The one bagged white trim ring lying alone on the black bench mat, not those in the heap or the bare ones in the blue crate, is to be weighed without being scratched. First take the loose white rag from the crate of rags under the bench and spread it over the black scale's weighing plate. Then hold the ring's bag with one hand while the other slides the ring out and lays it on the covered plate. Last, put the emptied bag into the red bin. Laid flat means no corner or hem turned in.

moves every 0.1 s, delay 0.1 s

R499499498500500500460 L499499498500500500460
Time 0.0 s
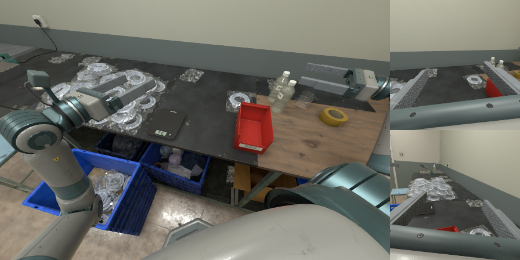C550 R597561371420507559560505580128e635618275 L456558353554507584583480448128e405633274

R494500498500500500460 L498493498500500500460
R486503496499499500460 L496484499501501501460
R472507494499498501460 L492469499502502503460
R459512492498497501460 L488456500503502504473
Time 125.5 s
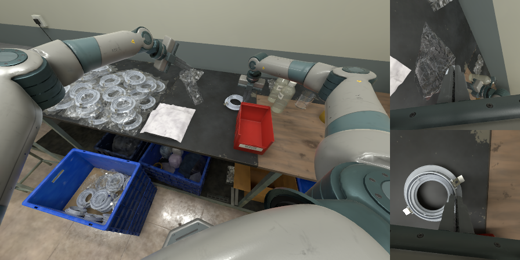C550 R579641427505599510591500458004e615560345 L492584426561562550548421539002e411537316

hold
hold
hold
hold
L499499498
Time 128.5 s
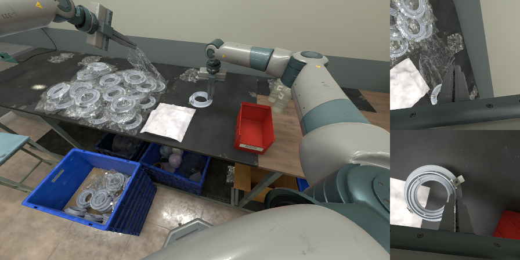C550 R518626417500600506599500486004e585554361 L429558423540561568531421553002e379517294

R448499476500491500500 L481496495
R449500475500491500500 L490497497
R449502474500492501500
R449503474500492501500
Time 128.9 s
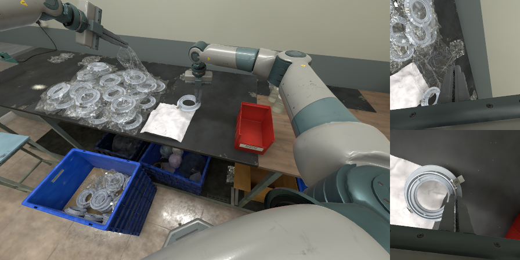C550 R500626409500600506600500497004e575555363 L424557422538561569529421554002e377516292

R450504473500491501500
R451505474500491500500e460502505
R458509477500493500500
R466513481500495500500
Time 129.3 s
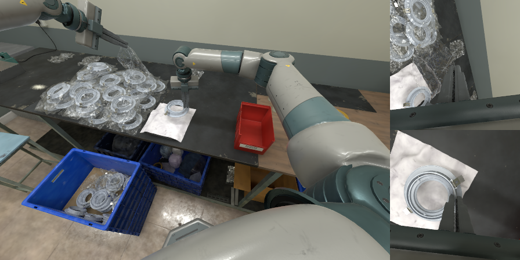C550 R484628401500600506600500506004e563556365 L424557422538561569529421554002e377516292

R476516486500497501500
R483518489500498501500
R489519492
R493517495
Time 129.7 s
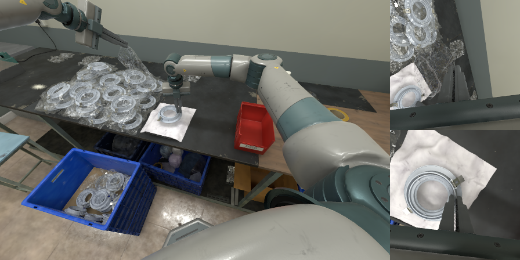C550 R477635397499600505600500509004e558559365 L424557422538561569529421554002e377516292

R496512497
hold
R500501498
hold
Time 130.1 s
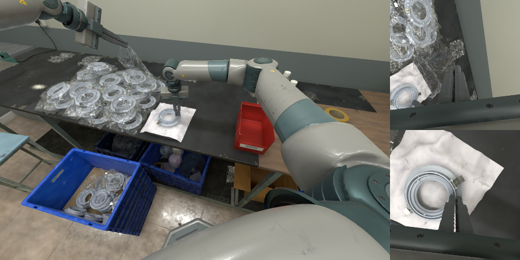C550 R476638397499600505600500509004e557561365 L424557422538561569529421554002e377516292

hold
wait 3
L502499499
R501499499
hold
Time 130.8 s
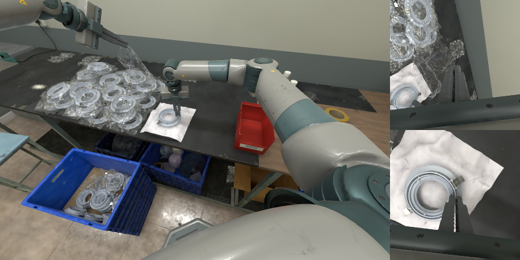C550 R476638396499600505600500509004e557561365 L425557422538561569529421554002e377516292

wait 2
R500498499
hold
R500499499
R500502499
R500504499
R500506500
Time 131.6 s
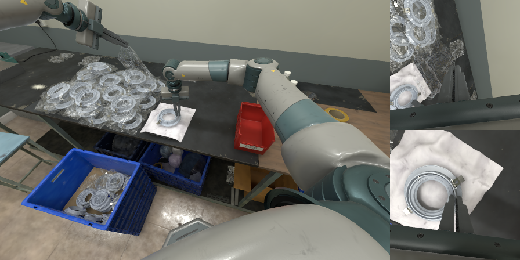C550 R476639397499600505600500509004e557562365 L425557422538561569529421554002e377516292

R500506500500499500500
R500506500
R501498499500500500500
hold
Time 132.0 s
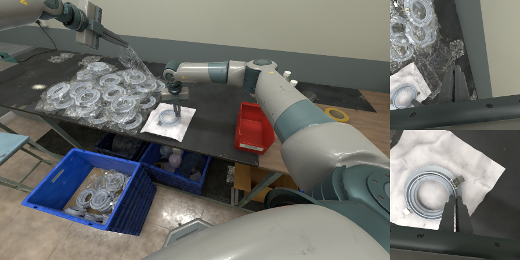C550 R476640397499600506599501510004e557562365 L425557422538561569529421554002e377516293

hold
hold
R500498498
hold
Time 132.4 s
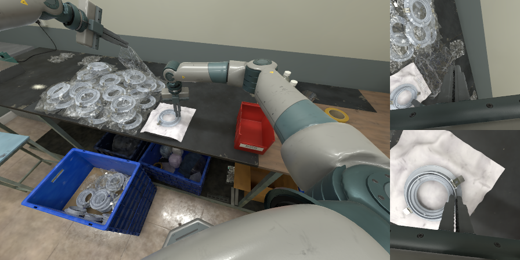C550 R476640397499600505600500510004e557562365 L425557422538561569529421554002e377516292

hold
hold
hold
hold
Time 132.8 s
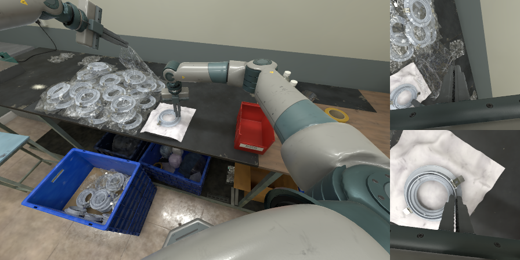C550 R476640397499600505600500510004e557562365 L425557422538561569529421554002e377516292

hold
hold
hold
hold
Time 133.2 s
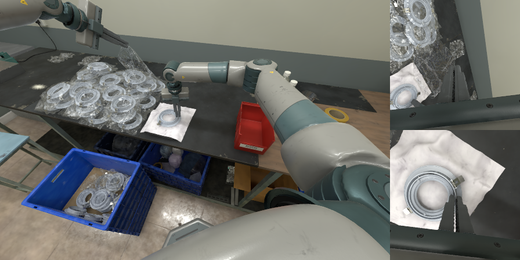C550 R476640397499600505600500510004e557562365 L425557422538561569529421554002e377516292

hold
hold
hold
hold
hold
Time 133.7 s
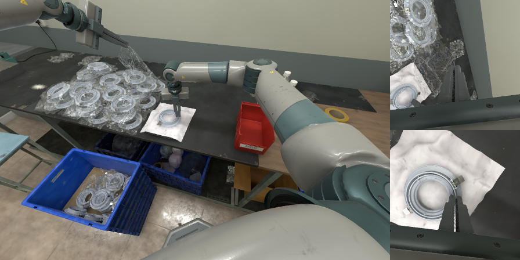C550 R476640397499600505600500510004e557562365 L425557422538561569529421554002e377516292

hold
hold
hold
hold
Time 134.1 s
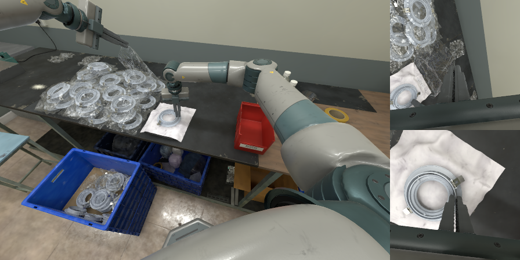C550 R476640397499600505600500510004e557562365 L425557422538561569529421554002e377516292

hold
hold
hold
hold
hold
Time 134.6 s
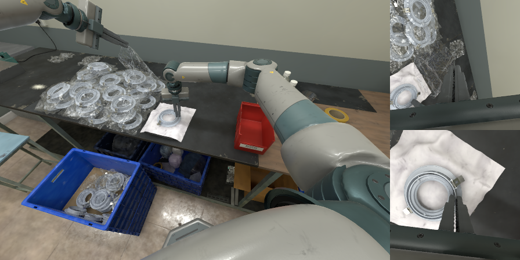C550 R476640397499600505600500510004e557562365 L425557422538561569529421554002e377516292

hold
hold
hold
hold
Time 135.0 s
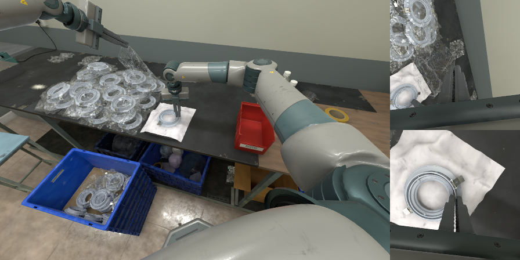C550 R476640397499600505600500510004e557562365 L425557422538561569529421554002e377516292

hold
hold
hold
hold
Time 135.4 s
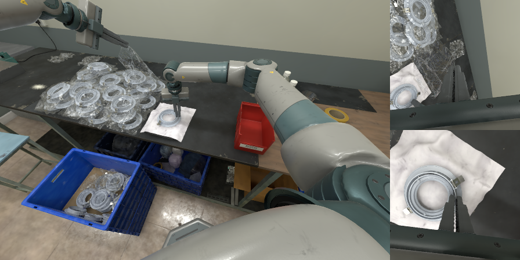C550 R476640397499600505600500510004e557562365 L425557422538561569529421554002e377516292

hold
hold
hold
hold
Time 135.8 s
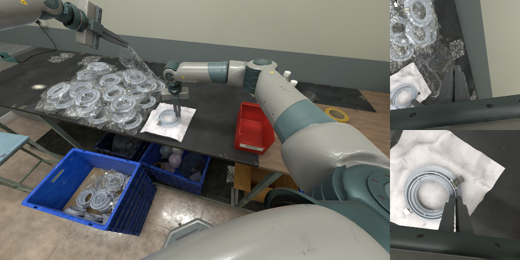C550 R476640397499600505600500510004e557562365 L425557422538561569529421554002e377516292

hold
hold
hold
hold
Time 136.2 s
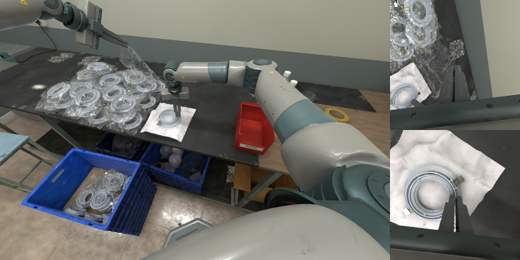C550 R476640397499600505600500510004e557562365 L425557422538561569529421554002e377516292

hold
hold
hold
hold
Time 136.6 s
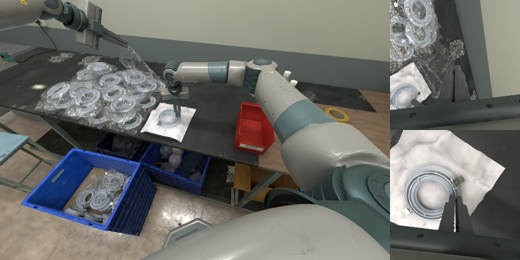C550 R476640397499600505600500510004e557562365 L425557422538561569529421554002e377516292

hold
hold
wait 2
R501499499500500500512
hold
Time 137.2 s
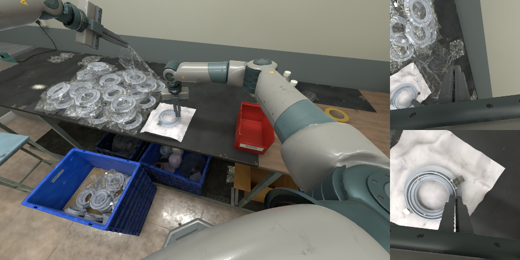C550 R476640397499600505600500510007e557562365 L425557422538561569529421554002e377516292

hold
hold
hold
hold
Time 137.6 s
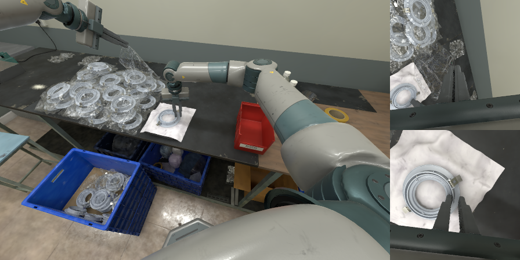C550 R476640397499600505600500510016e557562365 L425557422538561569529421554002e377516292

hold
R500492498
R500483498
R500471498
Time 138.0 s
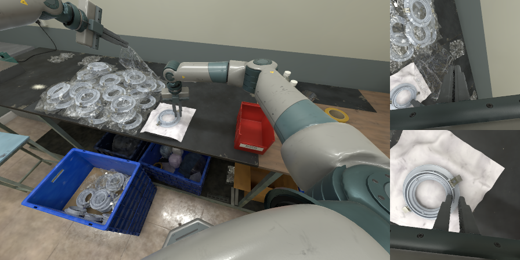C550 R476638397499600505600500510016e557561365 L425557422538561569529421554002e377516292

R501463497501499500520
R503459495502498502500
R506458493505497504500
R510463490508495508500
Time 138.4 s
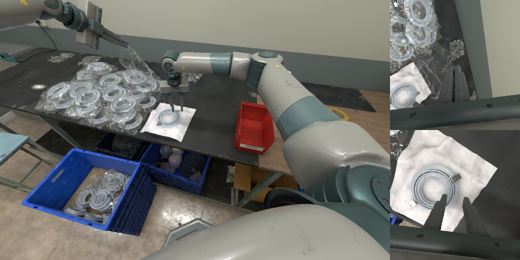C550 R477626396497600508599502511036e560555365 L425557422538561569529421554002e378516292

R514470487511493511500
R517476484513491514500
R518479483515490515500
R517480483515490515500
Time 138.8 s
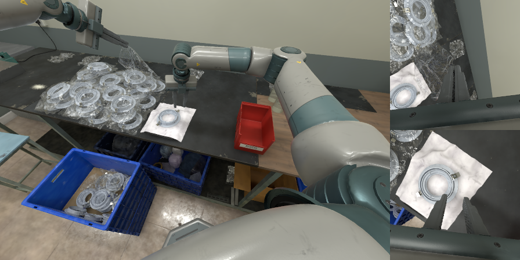C550 R482617392482596521597514522036e578553363 L425557422538561569529421554002e377516292

R517480482515489515500
R516479482515489515500
R517479481515489516500
R516479481515490516500
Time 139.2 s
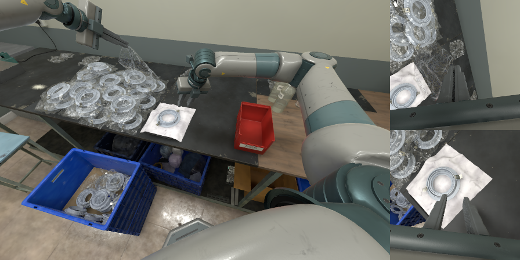C550 R487610386462586534590525537036e597555356 L425557422538561569529421554002e377516292

R516480480514490516500e554508471
R515480480515490515500
R515481479515490515500
R514483478515490515500
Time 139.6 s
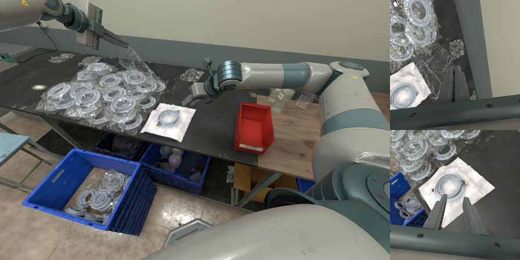C550 R492604380444571543579532552036e615558346 L425557423538561569529421554002e377517293

R513483477515489516500
R513484478515489516500
R514484481515489516500
R515485483515490515500
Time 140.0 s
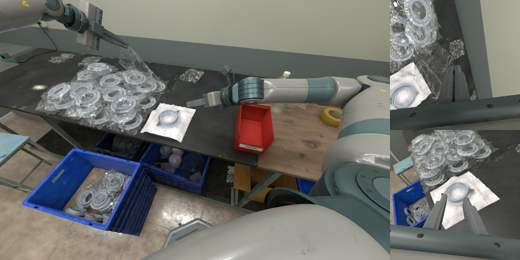C550 R497599373427551546566535567036e631562332 L425557423538561569529421554002e377517293

R515486484515490515500
R512488486513491513500
R508491488510493509500
R504494490506495506500
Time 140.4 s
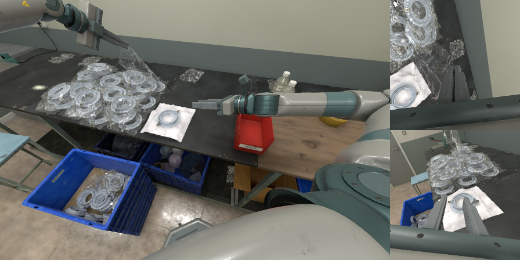C550 R501595369416532544553533578036e640563321 L424557423538561569529421554002e377517293

R502495492505497505500
R502496492504497504500
R503496492504498504500
R504495492504498504500
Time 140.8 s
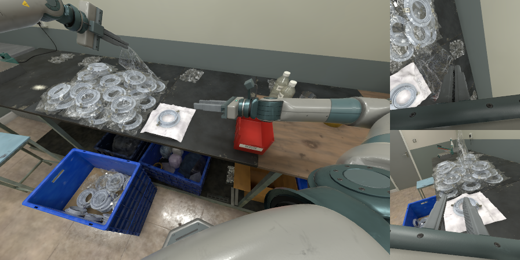C550 R503594366413526542549531582036e643566316 L424558423538561569529421554002e377517293

R504495492504498504500
R503495491505497505500
R503495489505497505500
R504495488505496506500
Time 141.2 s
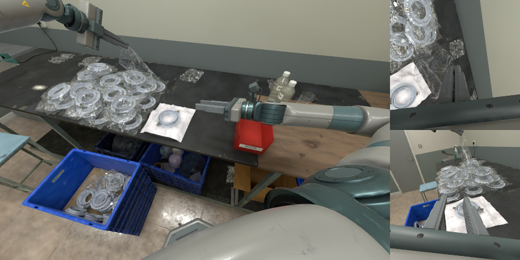C550 R504592364411519540544530585036e645573311 L424557423538561569529421554002e377517293

R504494487505496506500
R505494486506497506500
R504494483506497505500
R503495481505497505500
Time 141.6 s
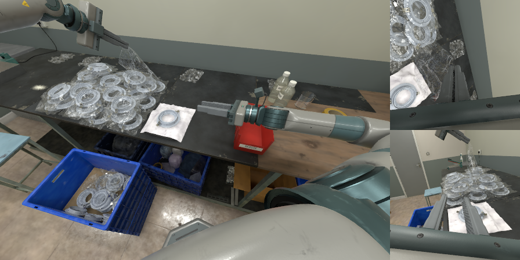C550 R505591360408511538539527588036e647579304 L424557423538561569529421554002e377517293

hold
R500498491502499502500
hold
hold
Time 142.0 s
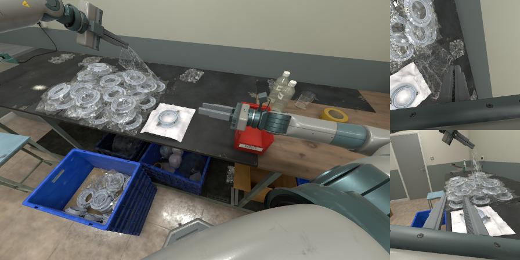C550 R506590357407507536537525590036e647582301 L424557423538561569529421554002e377517293

hold
hold
hold
R499499498
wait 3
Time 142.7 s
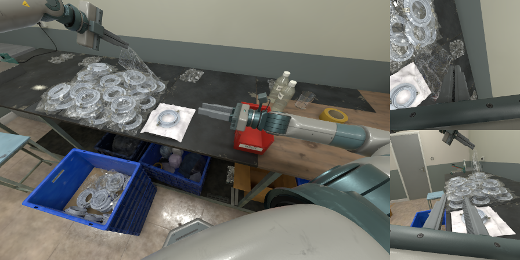C550 R505590357407507536537525590036e647582301 L424557423538561569529421554002e377517293

R500499498
Re499504501
hold
Re498509499
Re498510497
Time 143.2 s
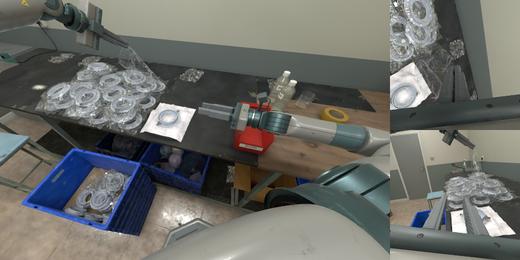C550 R505589357407507536537525590036e647583301 L424557423538561569529421554002e377517293

Re497513496
Re497513496
Re496514496
Re496515496
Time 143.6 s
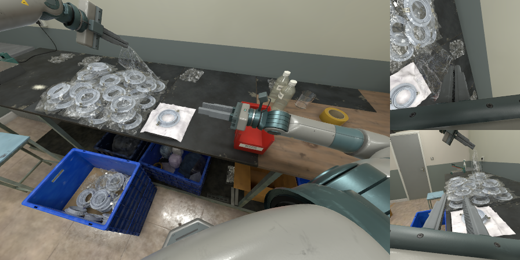C550 R505589357407507536537525590036e646587299 L424557423538561569529421554002e377517293

Re495517495
Re494521493
Re492525492
Re489530490
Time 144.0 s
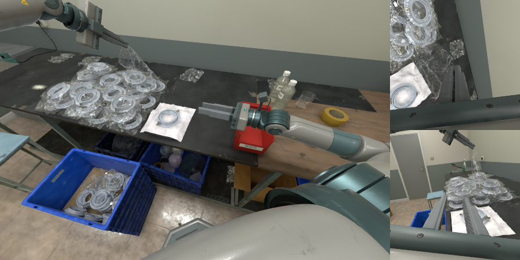C550 R505589357407507536537525590036e645594296 L424557423538561569529421554002e377517293

Re486535489
Re481541487
Re476547485
Re470552484
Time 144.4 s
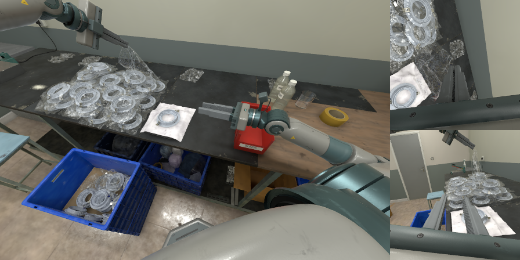C550 R505589357407507536537525590036e639607291 L424557423538561569529421554002e377517293

Re464555484
Re457556484
Re452555486
Re447553488
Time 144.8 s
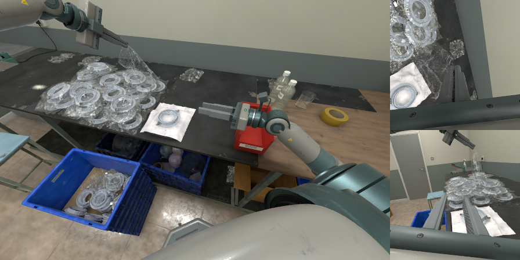C550 R506589357407507536537525590036e627625285 L424557423538561569529421554002e377517293

Re455541492
hold
hold
hold
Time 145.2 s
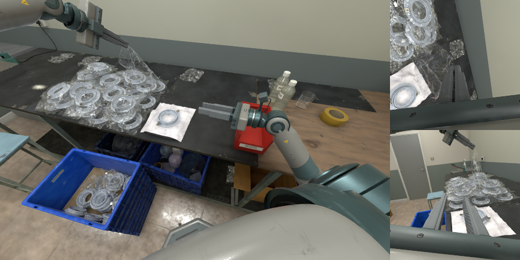C550 R506589357407507536537525590036e616635283 L425557423538561569529421554002e377517293

R500499498
hold
hold
R494506502497500499500 L509498497500502500500
R488513503494499498500 L521497495500503500500
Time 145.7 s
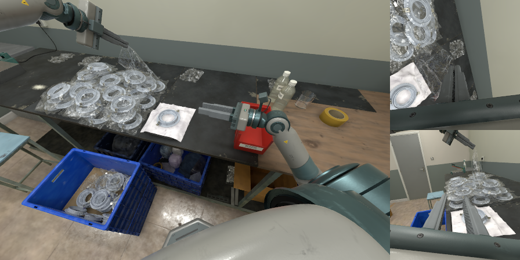C550 R505590357407507536537526589036e616635283 L425557423538561569530421554002e377517293

R478524500490499497500 L539495493500506500500
R469532493487498496500 L552493491500508500500
R461539484484498496500 L563492489500511500500
R456542479482498495500 L569491488500512500500
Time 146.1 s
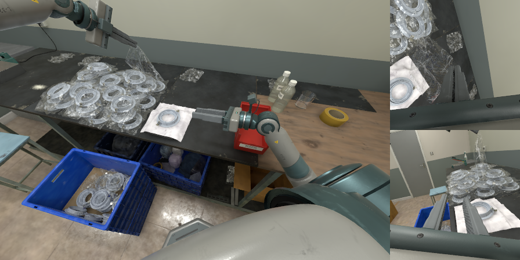C550 R496600356407515533536536586036e609639286 L440555421544562566534421551002e381515296

R454543475482498495500 L571492488500512499500
R453543473482498494500 L572491487500512499500
R455544472483497493500 L572491487500512499500
R456546471484497490500 L572491485500513500500
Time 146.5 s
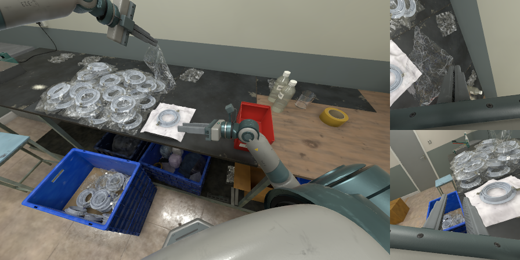C550 R481615347407527526537552577036e595646285 L464553417553561559541421546002e390514301

R461547469488496487500 L571492484500513500500
R464547465491495484500 L571492482500512500500
R469548461494494482500 L570493480501512499500
R473549459496493480500 L570493478501512499500
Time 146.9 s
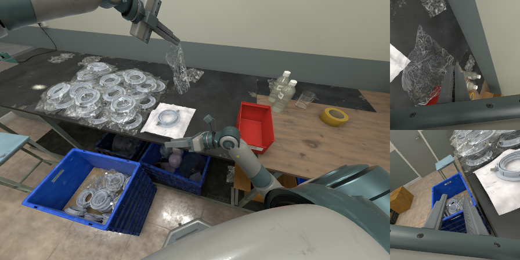C550 R468631337412544517542554573036e583651285 L488550412560562551547421540002e401513306

R477551460498493481500 L569493476501512499500
R480553463499494482500 L569494475500512500500
R483553468499495485500 L568494473500511500500
R486549473500496488500 L568495471501511500500
